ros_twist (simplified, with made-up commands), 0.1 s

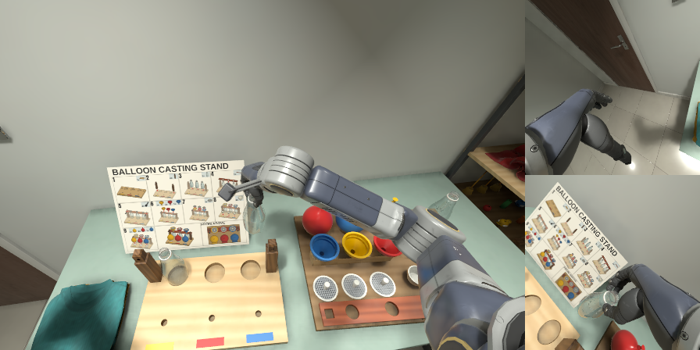R 499 -37 1085, 7 3 -100, 96 29 8, 23, tips 15 28 124, 24 66 125, 6 66 125, -10 43 56, -22 42 51. L 162 684 1244, 0 -1 -100, -60 -80 0, 96, tips 15 12 123, 21 -106 124, 4 -106 125, -13 -107 122, -28 -104 102. Base. Camera 115 -9 1546, 71 -10 -70, -13 -99 0

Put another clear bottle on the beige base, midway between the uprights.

right_twist: {linear: {x: -0.094, y: 0.196, z: -0.102}, angular: {x: -0.06, y: 0.17, z: 0.02}}
right_gripper: {position: 0.008}
right_thumb: {thumb_x: 0.000, thumb_y: 0.000, thumb_z: 0.000}
right_index: {index_x: 0.000, index_y: 0.000, index_z: 0.000}
right_middle: {middle_x: 0.000, middle_y: 0.000, middle_z: 0.000}
right_ring: {ring_x: 0.000, ring_y: 0.000, ring_z: 0.000}
right_little: {little_x: 0.000, little_y: 0.000, little_z: 0.000}
left_twist: {linear: {x: 0.000, y: 0.000, z: 0.000}, angular: {x: 0.00, y: 0.00, z: 0.00}}
left_gripper: {position: 0.096}
left_thumb: {thumb_x: 0.000, thumb_y: 0.000, thumb_z: 0.000}
left_index: {index_x: 0.000, index_y: 0.000, index_z: 0.000}
left_middle: {middle_x: 0.000, middle_y: 0.000, middle_z: 0.000}
left_ring: {ring_x: 0.000, ring_y: 0.000, ring_z: 0.000}
left_little: {little_x: 0.000, little_y: 0.000, little_z: 0.000}
cmd_vel: {linear: {x: 0.000, y: 0.000}, angular: {z: 0.00}}
